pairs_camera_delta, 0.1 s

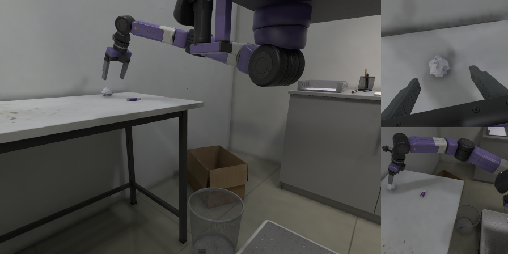R -391 -256 1062, -40 76 51, 59 -21 78, 91. Camera 882, 1 -97 -26

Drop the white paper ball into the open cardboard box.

position x=-11 y=+1 z=-7 rotation rx=+0.5 ry=-0.6 rz=+0.3
